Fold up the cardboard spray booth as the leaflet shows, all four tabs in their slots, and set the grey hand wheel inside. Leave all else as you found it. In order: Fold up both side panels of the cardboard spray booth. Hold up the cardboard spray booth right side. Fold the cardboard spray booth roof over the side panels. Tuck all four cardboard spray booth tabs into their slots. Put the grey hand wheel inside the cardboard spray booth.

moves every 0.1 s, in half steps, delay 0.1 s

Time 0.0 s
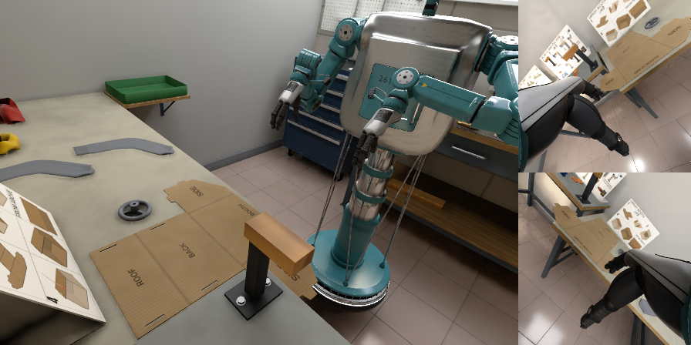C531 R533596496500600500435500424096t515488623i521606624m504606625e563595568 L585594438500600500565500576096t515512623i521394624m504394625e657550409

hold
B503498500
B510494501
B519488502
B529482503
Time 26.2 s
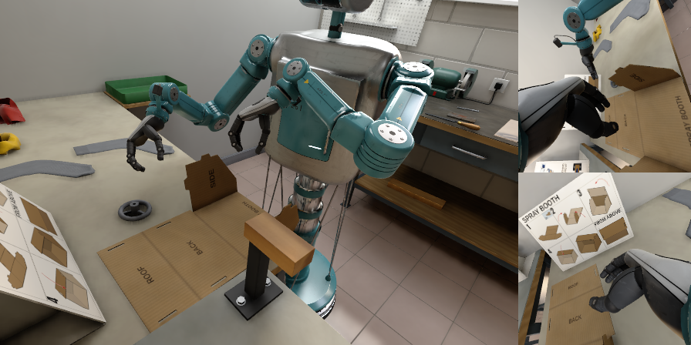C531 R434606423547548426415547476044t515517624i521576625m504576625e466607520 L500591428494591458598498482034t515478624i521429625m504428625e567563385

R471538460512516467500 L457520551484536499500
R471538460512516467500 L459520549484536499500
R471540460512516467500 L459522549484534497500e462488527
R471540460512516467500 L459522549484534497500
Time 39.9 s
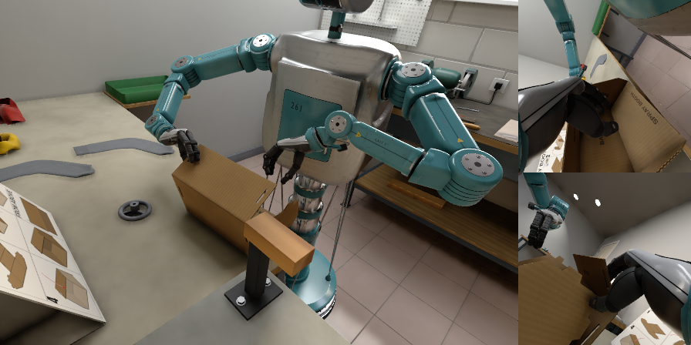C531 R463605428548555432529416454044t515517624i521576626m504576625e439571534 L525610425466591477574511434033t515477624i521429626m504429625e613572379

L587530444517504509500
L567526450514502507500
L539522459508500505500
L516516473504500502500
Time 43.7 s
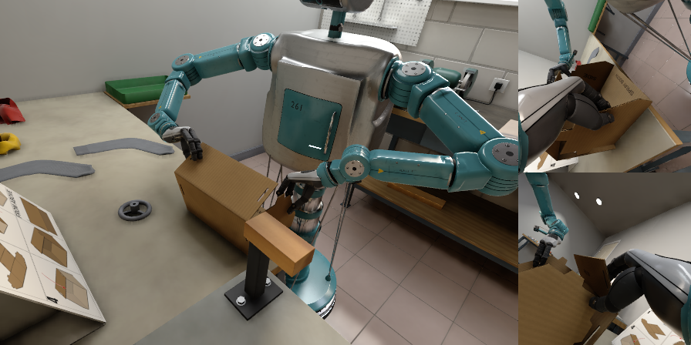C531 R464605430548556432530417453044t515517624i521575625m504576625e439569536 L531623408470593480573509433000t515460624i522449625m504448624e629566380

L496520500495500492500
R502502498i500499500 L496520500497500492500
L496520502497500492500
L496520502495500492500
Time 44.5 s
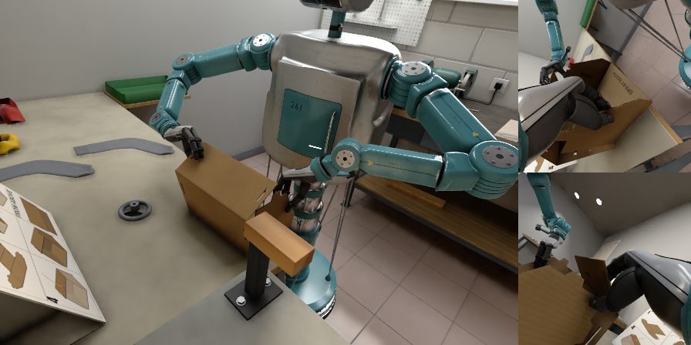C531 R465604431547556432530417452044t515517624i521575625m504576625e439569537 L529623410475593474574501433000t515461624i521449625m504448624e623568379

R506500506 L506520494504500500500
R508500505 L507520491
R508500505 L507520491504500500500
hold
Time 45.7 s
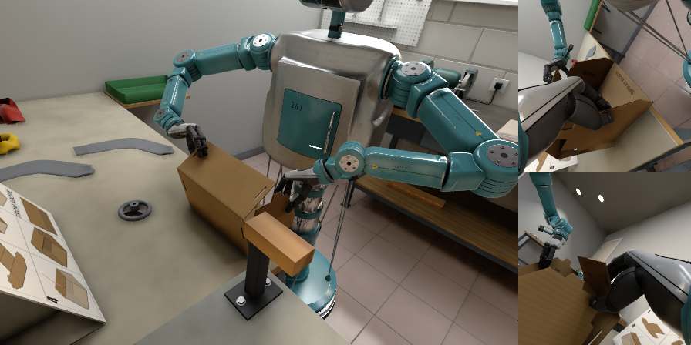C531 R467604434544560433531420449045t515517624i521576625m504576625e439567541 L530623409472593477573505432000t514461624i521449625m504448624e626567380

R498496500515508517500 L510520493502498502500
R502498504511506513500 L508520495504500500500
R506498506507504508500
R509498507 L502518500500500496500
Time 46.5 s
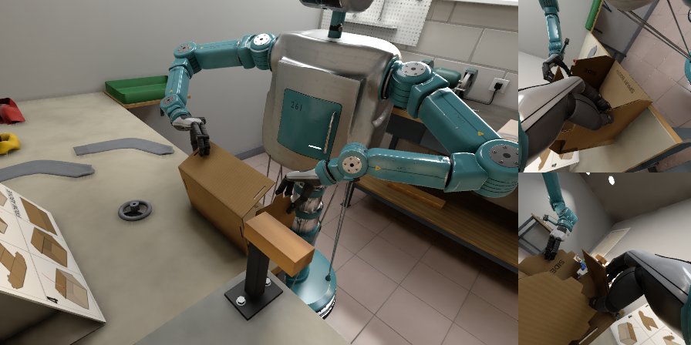C531 R468603436534570437536429440044t515517624i521576625m504576625e439561545 L530624409471593476574506433000t514461624i521450625m504448624e628567380

L498518504495500492500
L498518504497500492500
L498518504497500492500
R502502500500500498500 L498520504498500494500
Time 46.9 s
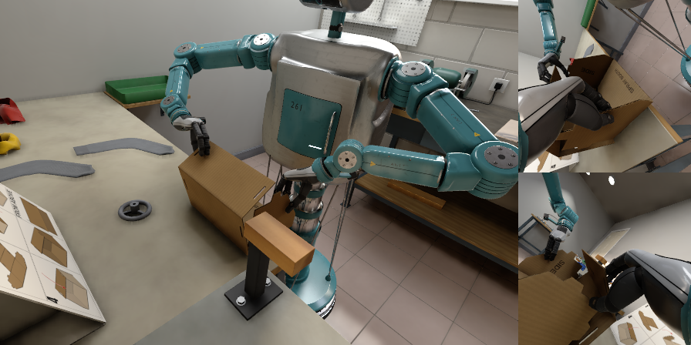C531 R468603436534570437536429440044t515517624i521576626m504576625e439561545 L529623410474593473574501433000t514461624i521450625m504448624e625568380

L498520504496500494500
Ri500500499 L498520502495500492500
R502502500 L498518502
R504502500
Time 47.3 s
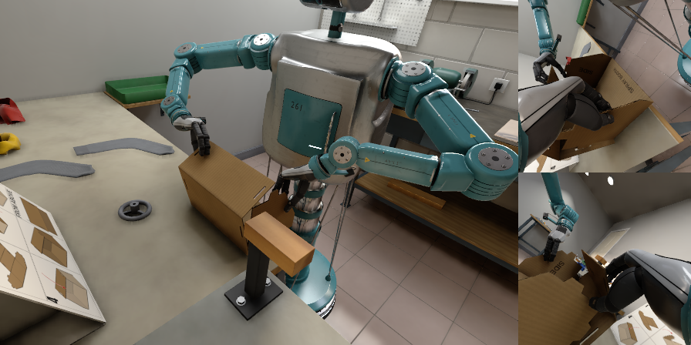C531 R468603436534570437536428440044t515517624i521576626m504576625e439561545 L529623411477593470574497433000t514461624i521450625m504448624e622569379

R504500502i501500500 L504520498
R506500504 L508520495504500500500
R508500505 L509518491506500502500
R508500505 L509518491506500502500
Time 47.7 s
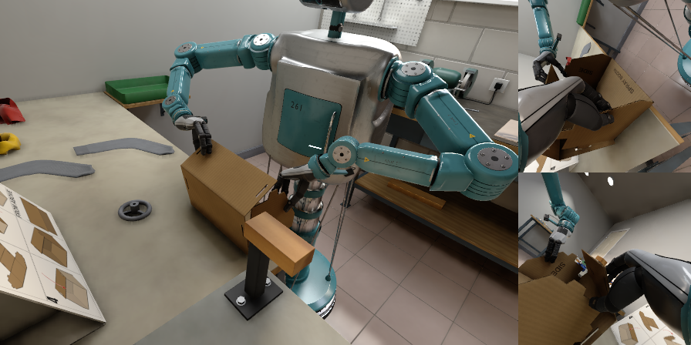C531 R470602437534570437535428440045t515517624i521577625m504576625e439561546 L529623411476593471574498433000t514461624i521450625m504448624e622569379

R508500505i500499500 L509520491504500502500
L509520491504500500500
hold
hold
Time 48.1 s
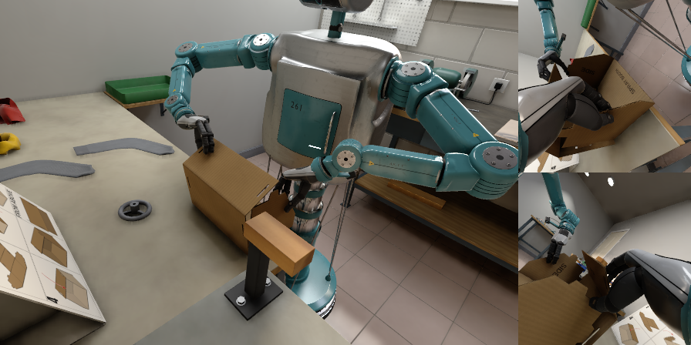C531 R471602438534570437535428440045t515517624i521577625m504576625e439560547 L529623410473593474574502432000t514461624i521450625m504448624e624568380

R504502502i500498500
R508502505500502502500
R513500511500504502500i500497500
R515500513502506502500i501497500
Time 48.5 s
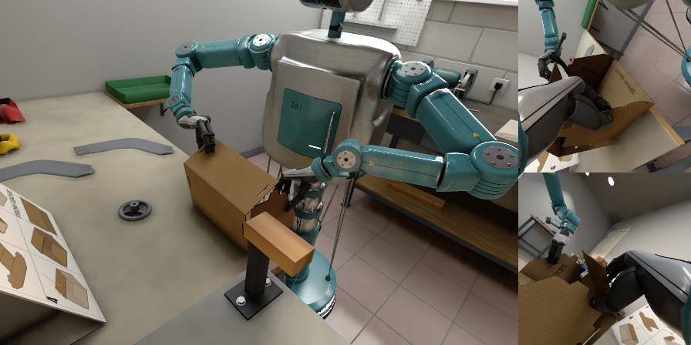C531 R472602439533570437535429440045t515517624i521577625m504576625e440560548 L529623410473593474574502432000t514461624i521450625m504448624e625568380

R515502509500504498500
R510502503496502496500
R506504502494500494500
R504504500491500493500
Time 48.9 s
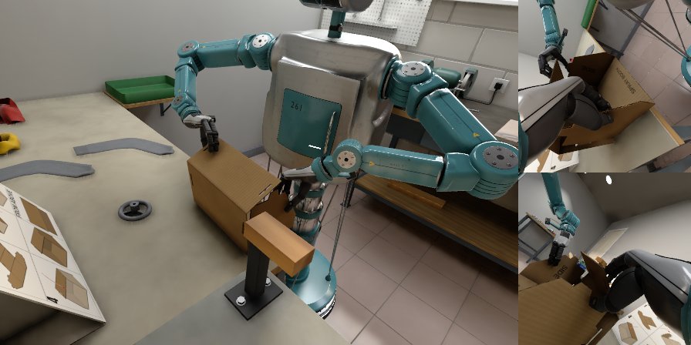C531 R474602441532568435532427440044t515517624i521576625m504576625e441560551 L529623410473593474574502432000t514461624i521450625m504447624e625568380

R502506498491500493500
R502506498491500493500
R502506498494500494500t500501500
R504506498494500494500
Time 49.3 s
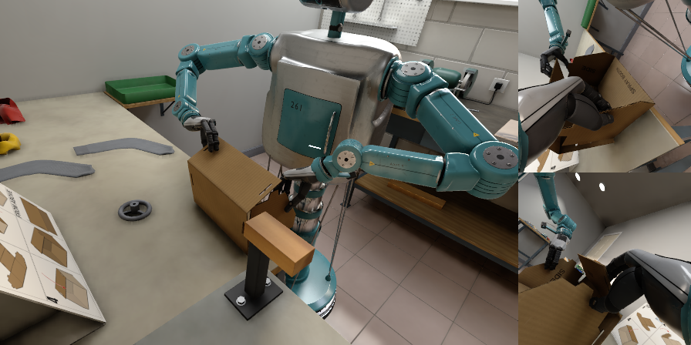C531 R474603442536563431528422444045t515517624i521576625m504576625e442563551 L529623410473593474574502432000t514461624i521450625m504447624e625568380

R506504500498500498500
R508504501504500502500
R512502503511500509500t502501501i500498500
R514500505515498513500
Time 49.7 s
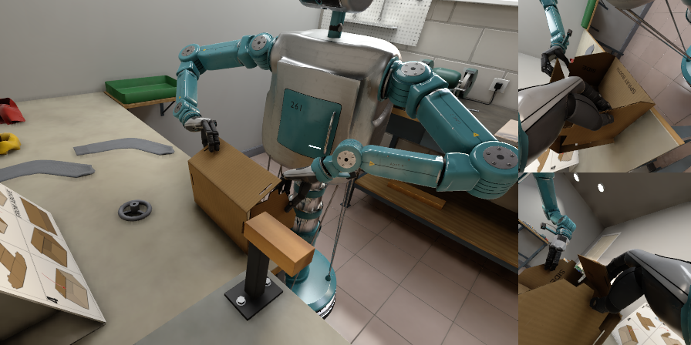C531 R475603443536563431528422444045t514517624i521576625m504576625e442563552 L529623410473593474574502432000t514461624i521450625m504447624e625568380

R512500507515498515500 Li498518491
R508500505513500511500t502502500
R504500502509500507500
R502500500504500504500t500500499
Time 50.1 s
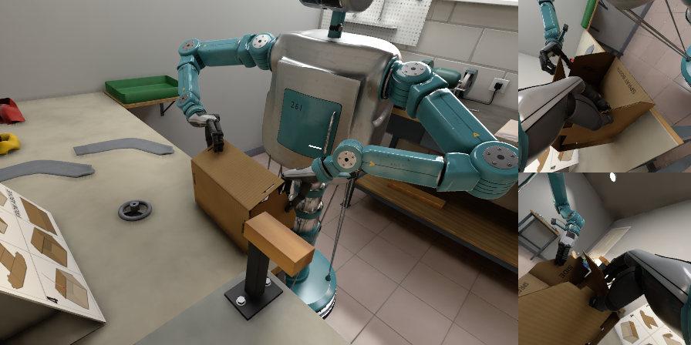C531 R477603444530572437535431437043t515518625i521575625m504576625e441559553 L529624410473593474574502432000t513461624i520450625m504447624e625568380

R500502498502500502500i500500499
hold
hold
hold
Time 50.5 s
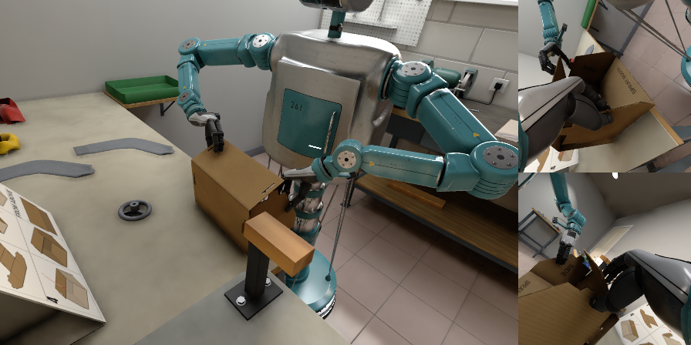C531 R477603445529573438536432436044t515518624i521576625m504576625e441558553 L529624410473593474574502432000t513461624i520450625m504447624e625568380

R504502500
R506502504502502502500i500500501
R511502509504504504500
R513502511504504504500
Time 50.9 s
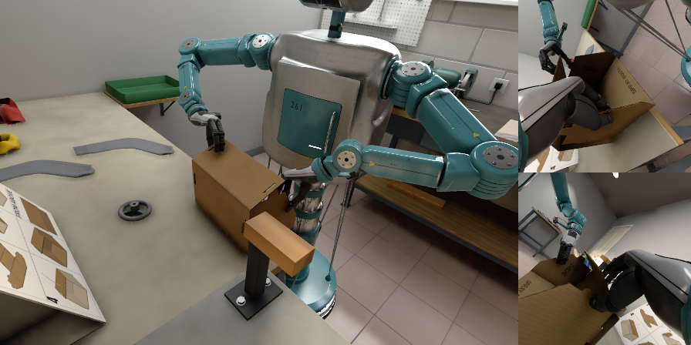C531 R478603445528574439535433435044t515517624i521576625m504576625e441558554 L529624410473593474574502432000t513461624i520450625m504447624e625568380

R515504513504504504500
R513506511504504504500 L506518494502500498500
R509508507502504502500i501499500 L508518493502500500500
R504508502 L509520491502500502500
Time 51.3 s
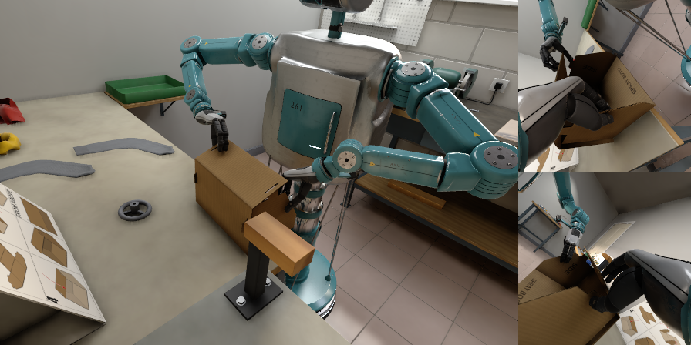C531 R480604448524576440535435432044t515517624i521577626m504576625e443557556 L529623410473593474573503432000t513461624i520450625m504447624e625568380

R500510498 L509520491502500502500
R500508496500500498500i501498500 L511520491502498502500
hold
R500506498500500500500
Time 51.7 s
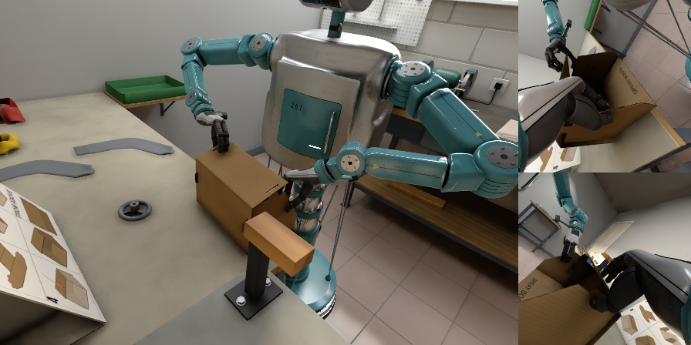C531 R480605448524576439534435432045t515518624i522578626m504576625e443558557 L530624410469592475573506432000t513460623i520449625m503446625e627568380

Ri500497499
Ri500496499
hold
Ri499495500
Ri499494500
hold
R502504498 L508520495
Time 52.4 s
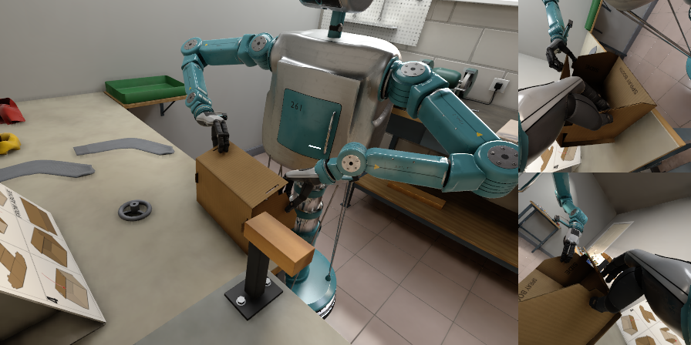C531 R480605448524575439534434433045t515518624i521578625m504576625e443558557 L530624410469592475573506432000t513460623i520449625m503446625e628568381

R502504500502502500500i500494499 L506520498
R504504502502504500500i500493499 L504520500
R504504502 L502518500
R502504502500502502500 L502518502
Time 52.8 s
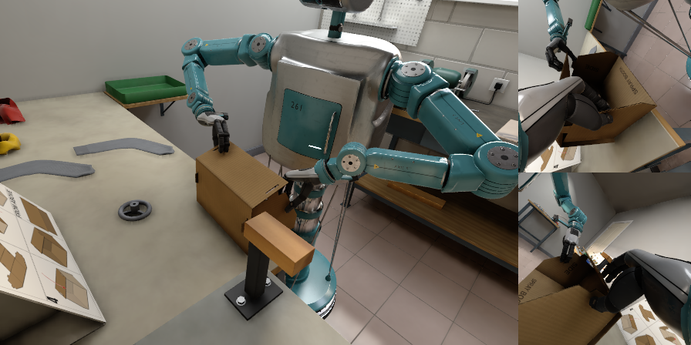C531 R481605448524575439533434432044t515518624i520577625m504576625e443558557 L530624410470592475574506432000t512460624i520450625m503446625e627568381

R502506502 L502518502
Ri501493500 L500518504
R502506502502500500500
L500518506
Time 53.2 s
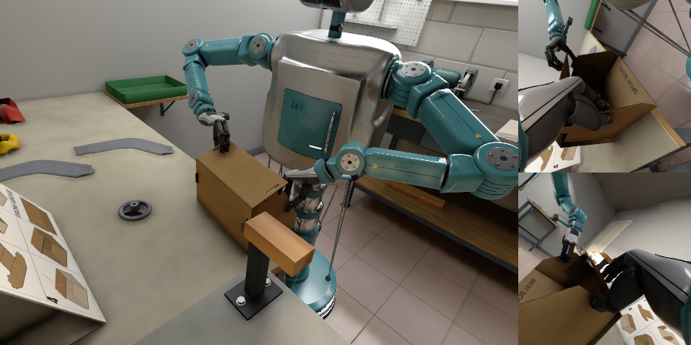C531 R481605449523575438532434432044t515518624i520577625m504576625e444559558 L530624410470592475574505433000t512461624i520451625m504447624e627569381

L498518506
R502510500i502493499
R502512502i502493499
R504516502 L502518504
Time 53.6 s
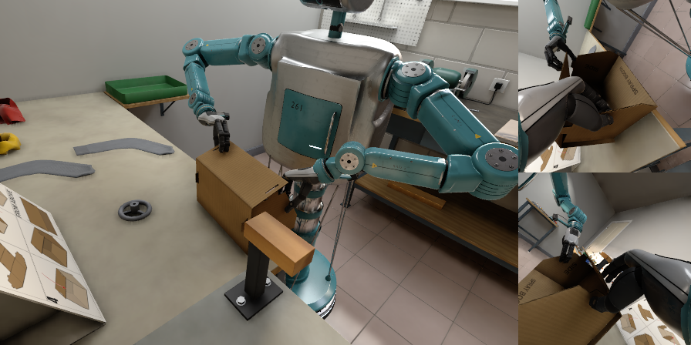C531 R481605449523575438532434432044t515518624i520577626m504576625e444559558 L529624410470592474574505433000t512462624i520452624m504448624e626569381

R504518502i502492499 L502518502
R506522502 L504518500
R506522502i502490499 L504518498
R506522502
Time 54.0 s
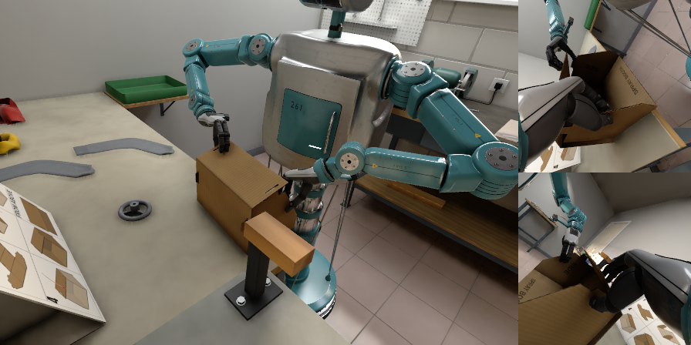C531 R481606449523574437531433433046t515518624i521580625m504576625e444559559 L529624410470592475574505433000t512462624i520451624m504448624e627569381

Ri502487499
Ri502486499
Ri502485499
Ri502484499
Ri502483499
hold
R506518500i502482498
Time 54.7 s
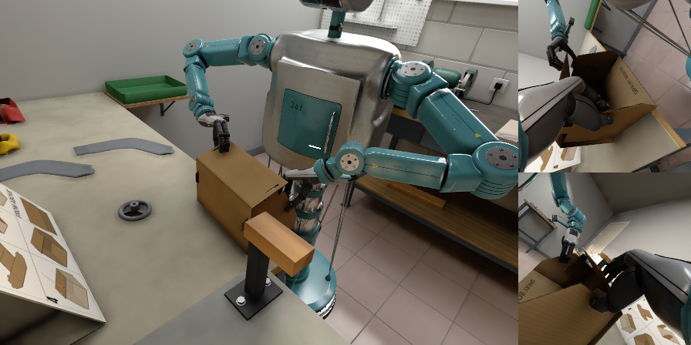C531 R481606449524573436531432433046t515518624i521580626m504576625e444560559 L529624410470592475574506433000t512462624i520451624m504448624e627569381

R506514498
R504508498i501482497
R502502498i501482497
R500498498 L506518498
